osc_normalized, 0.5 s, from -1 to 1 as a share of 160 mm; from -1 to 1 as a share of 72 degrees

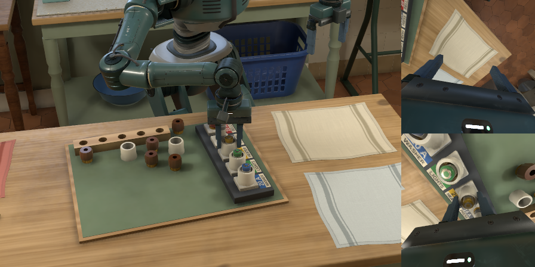R 487 -277 897, 0 1 -100, -58 -82 -1, 41. L 473 75 1073, 0 0 -100, 0 100 0, 110. Base. Camera 1545 -1115 1849, -67 48 -56, 59 81 -2

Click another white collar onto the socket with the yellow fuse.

[-0.002, -0.003, 0.052, 0.000, 0.000, 0.000, 0.44, 0.000, 0.000, 0.000, 0.000, 0.000, 0.000, -1.00, 0.000, 0.000, 0.000]
